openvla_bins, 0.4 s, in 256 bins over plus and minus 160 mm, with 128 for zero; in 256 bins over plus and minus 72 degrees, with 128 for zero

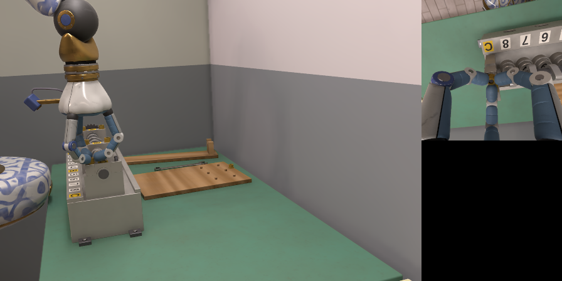R -222 38 803, 4 97 22, 36 -22 91, 10, tips 0 -13 133, 12 7 133, -11 6 133. Base. Camera 353, -4 -97 -22

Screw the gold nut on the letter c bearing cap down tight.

128 128 128 128 127 128 0 128 130 126 125 126 125 131 126 126 128 128 128
